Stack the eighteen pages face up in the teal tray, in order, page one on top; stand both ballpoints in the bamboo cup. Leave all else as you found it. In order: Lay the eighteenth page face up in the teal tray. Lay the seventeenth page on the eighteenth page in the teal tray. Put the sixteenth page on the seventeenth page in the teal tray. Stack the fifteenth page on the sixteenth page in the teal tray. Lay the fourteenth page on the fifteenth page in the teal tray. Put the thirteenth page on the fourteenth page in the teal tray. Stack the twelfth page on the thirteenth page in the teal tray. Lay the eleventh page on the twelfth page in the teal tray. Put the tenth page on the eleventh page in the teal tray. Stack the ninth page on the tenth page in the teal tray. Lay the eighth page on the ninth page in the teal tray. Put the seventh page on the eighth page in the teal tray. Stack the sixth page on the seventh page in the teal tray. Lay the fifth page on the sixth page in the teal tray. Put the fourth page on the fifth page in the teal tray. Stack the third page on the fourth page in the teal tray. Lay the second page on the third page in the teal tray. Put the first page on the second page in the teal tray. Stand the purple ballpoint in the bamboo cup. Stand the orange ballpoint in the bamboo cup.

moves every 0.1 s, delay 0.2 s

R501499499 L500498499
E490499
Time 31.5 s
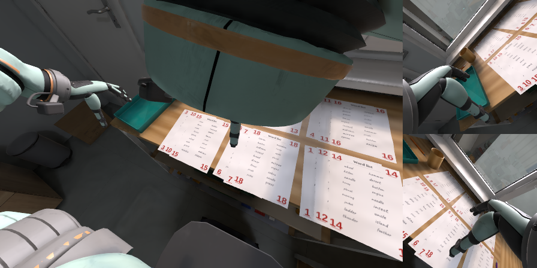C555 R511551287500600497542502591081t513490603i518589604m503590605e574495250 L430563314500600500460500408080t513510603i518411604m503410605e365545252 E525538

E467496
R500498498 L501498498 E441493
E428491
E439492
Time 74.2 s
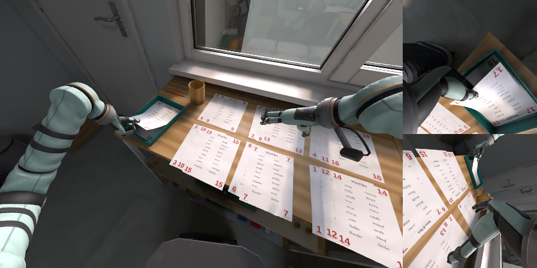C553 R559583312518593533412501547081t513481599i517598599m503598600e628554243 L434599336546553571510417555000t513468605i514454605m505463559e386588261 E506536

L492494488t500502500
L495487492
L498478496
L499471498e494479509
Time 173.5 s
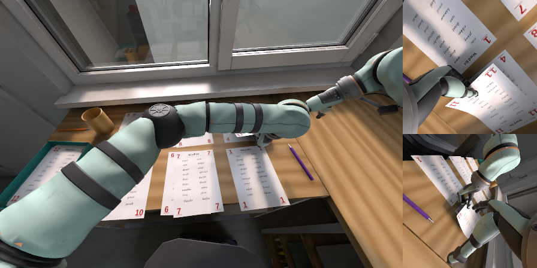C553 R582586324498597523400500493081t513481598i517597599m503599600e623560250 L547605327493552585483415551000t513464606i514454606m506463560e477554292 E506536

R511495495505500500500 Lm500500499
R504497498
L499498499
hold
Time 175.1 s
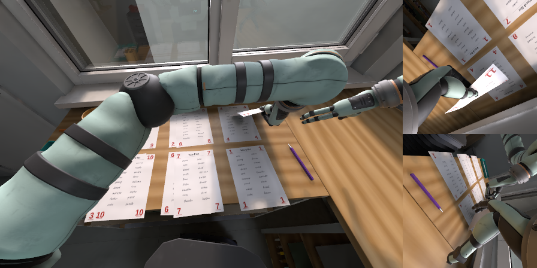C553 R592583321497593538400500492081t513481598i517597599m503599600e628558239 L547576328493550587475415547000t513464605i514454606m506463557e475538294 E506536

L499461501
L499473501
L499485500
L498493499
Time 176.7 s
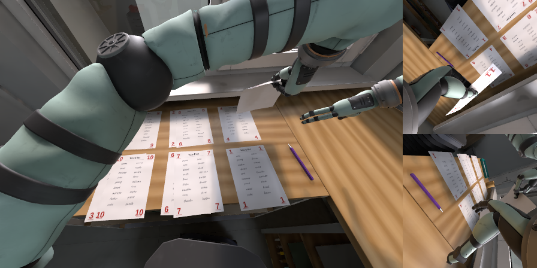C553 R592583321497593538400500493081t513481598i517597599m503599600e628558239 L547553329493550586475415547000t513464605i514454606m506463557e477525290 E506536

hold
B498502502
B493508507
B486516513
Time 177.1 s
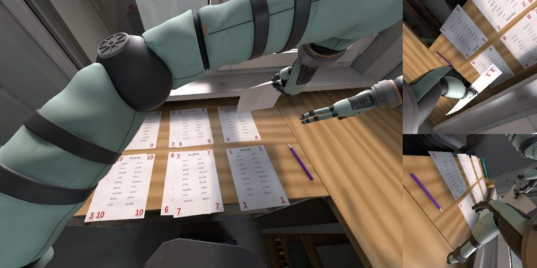C553 R592583321497593538400500493081t513481598i517597599m503599600e628558239 L547553329493550586475415547000t513464605i514454606m506463557e477525290 E506536

B478525520
B471532527
L495497497 B465538533
B461542536
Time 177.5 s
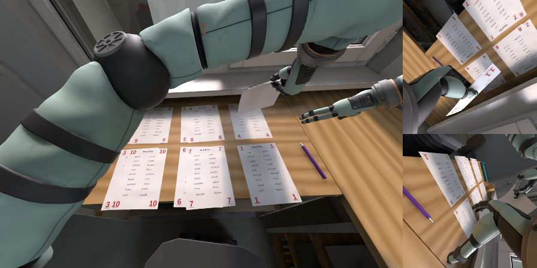C553 R591583320497593537400500492081t513481598i517597599m503599600e629557238 L546553328492550586475415547000t513464605i514454606m506463557e478525291 E506536

B458545539
B457547540
B457547540
B458545539
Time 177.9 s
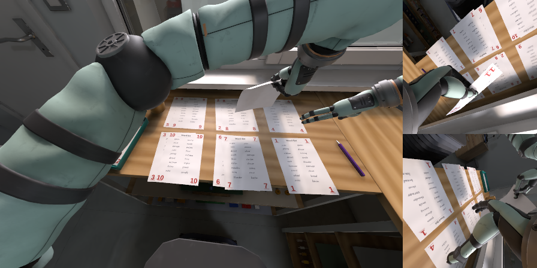C553 R592583320497593538400500492081t513481598i517597599m503599600e632558239 L547553329493550586475415547000t513464605i514454606m506463557e481525292 E506536

B461542537
B466538532
B471532527
B478524521
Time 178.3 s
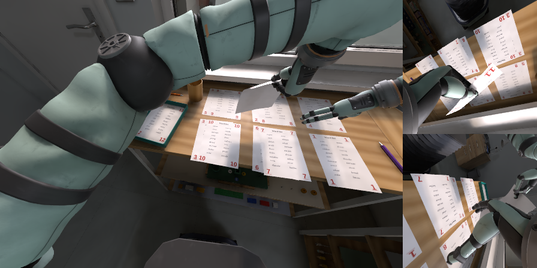C553 R593583321498593538400501492081t513481598i517597599m503599600e632558239 L547553329493550587475415546000t513464605i514454606m506463557e482526292 E506536

B486516514
B493508507
hold
hold
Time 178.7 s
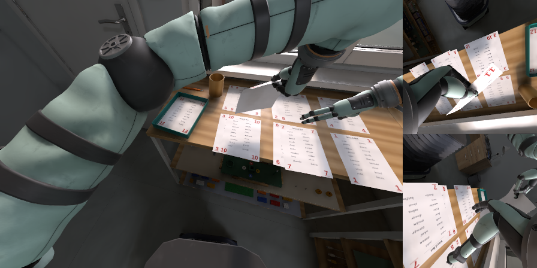C553 R593583321498593538400501493081t513481598i517597599m503599600e630558240 L547553329493550587475415547000t513464605i514454606m506463557e480526291 E506536

hold
hold
hold
hold
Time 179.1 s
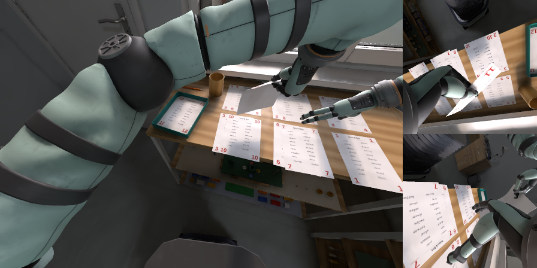C553 R592583321497593537400500493081t513481598i517597599m503599600e627558239 L547554329492550586475415547000t513464605i514454606m506463557e477526289 E506536

hold
hold
hold
hold
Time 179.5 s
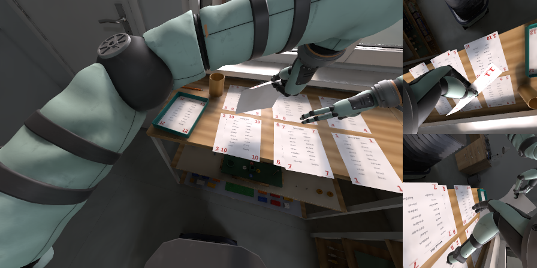C553 R592583321497593538400500493081t513481598i517597599m503599600e628558239 L547554329493550586475415547000t513464605i514454606m506463557e477526290 E506536

L478497509501506502500
L458496520501513504500
L449496525500515504500
L450496526500514505500
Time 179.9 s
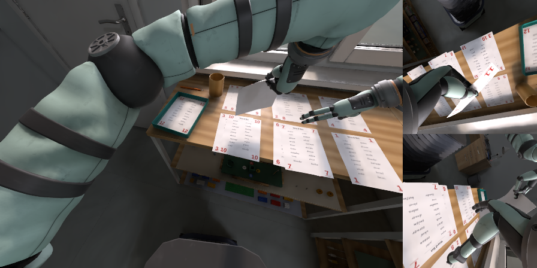C553 R592583321497593538400500493081t513481598i517597599m503599600e627558240 L541553332497549587480414547000t513464605i514454606m506463557e473526292 E506536

L451496525501514505500
L452495524501515505500
L452495524501515505500
L452496525501514505500
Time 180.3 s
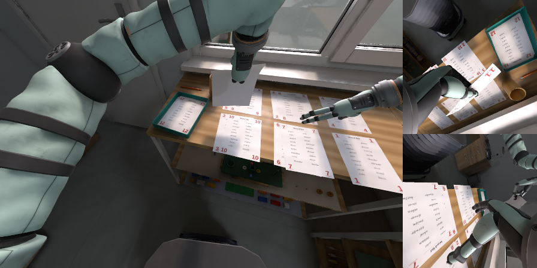C553 R592583321497593538400500492081t513481598i517597599m503599600e628558239 L520552343514548586497413549000t513464605i514454606m506463557e452530299 E506536

L451496525501514505500
L453496524501514505500
L455496523501513504500
L459496521501511503500
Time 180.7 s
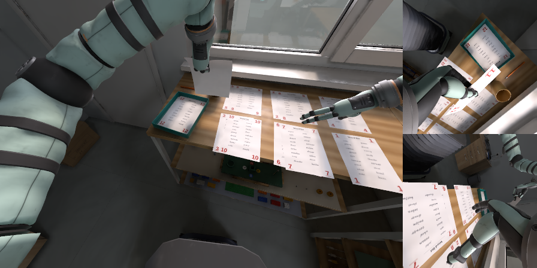C553 R593583321497593538400500492081t513481598i517597599m503599600e628558239 L500551355530549582515413547000t513464605i514455606m506463557e435535301 E506536

L464496518501507503500
L470497514501504502500
L477502510500501499500
L482508506499498498500
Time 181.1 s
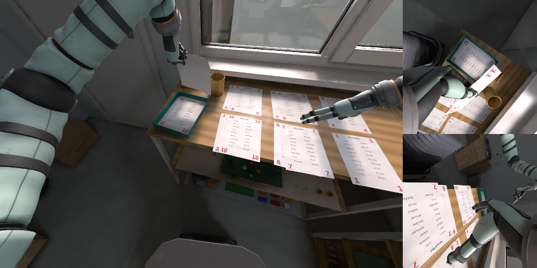C553 R593583321497593538400500492081t513481598i517597599m503599600e628558239 L484550364539550577525413543000t513464605i514455606m506463557e424538300 E506536

L486516501498497496500
L491524495497496494500
L492529489497495493500
L491531485496495492500
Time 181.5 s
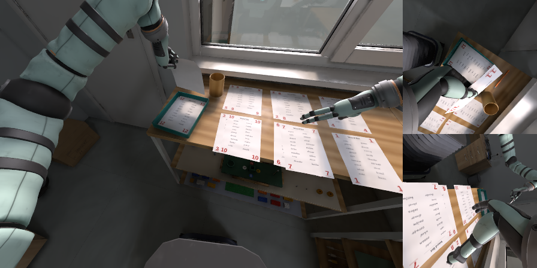C553 R593583321497593538400500492081t513481598i517597599m503599600e628558239 L477556366540550577520413546000t513464605i514455606m506463557e419542298 E506536

L490533480496496493500
L488535476496496494500
L487537475497497496500
L488539477497499498500
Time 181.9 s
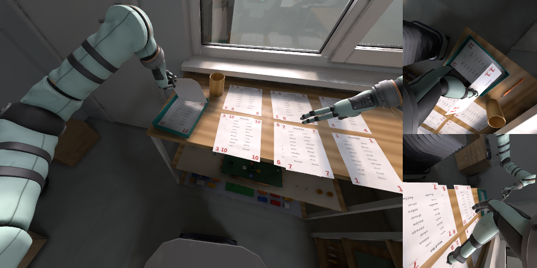C553 R593583321497593538400500492081t513481598i517597599m503599600e628558239 L473571359539550577507414551000t513464605i514455606m506463557e409552295 E506536

L490540480
L492538483498500501500
L494534487e495523490
L495530490
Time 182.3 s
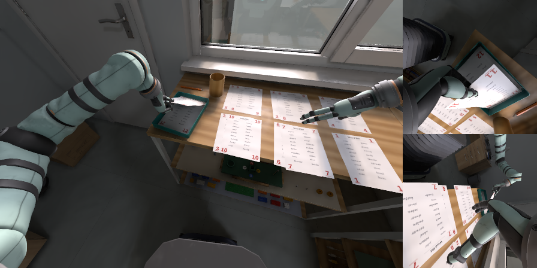C553 R593583321497593538400500492081t513481598i517597599m503599600e629558239 L468588350539551576504416554000t513464605i514455606m506463557e399563288 E506536

L496520493499500500500
L498510495
L499503498
hold
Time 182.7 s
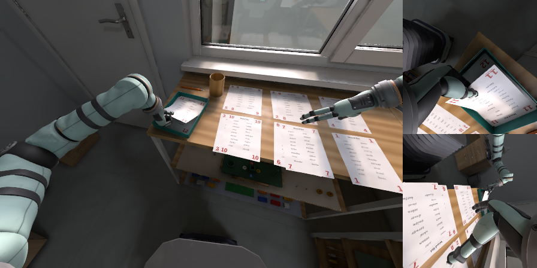C553 R593583321497593538400500492081t513481598i517597599m503599600e629558239 L466600346539553576504417555000t513464605i514455606m506463557e396571283 E506536

hold
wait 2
L500497499t500493498i501507498
L500496500t500501500i500500499m500500502
L500495501500501501500t500509500i500493500m500500504
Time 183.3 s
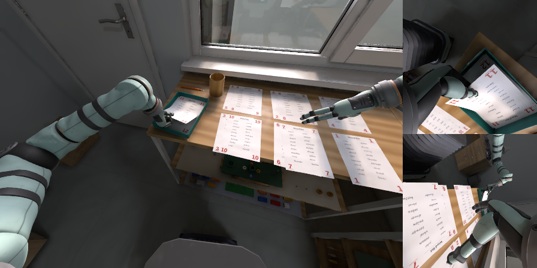C553 R593583321497593538400500493081t513481598i517597599m503599600e628558239 L466601346539553576505417556000t513464605i514455606m506463557e396571283 E506536

L499494500t500512499i499489500m500500505
L496495492t500511498i499485500
L493496484t500507499i499490499
L491496481i500497499
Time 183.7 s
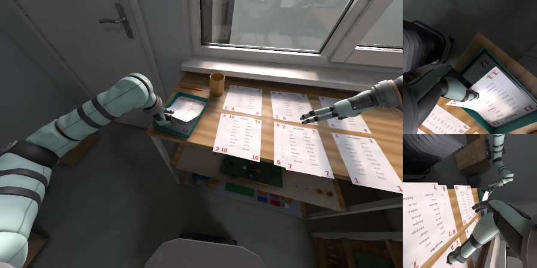C553 R593583321497593538400500493081t513481598i517597599m503599600e628558239 L466599346539553575506417556001t513471606i513451607m506463561e397570284 E506536

L491494481
L494486487
L498478495t500499500
L499471498t500499500
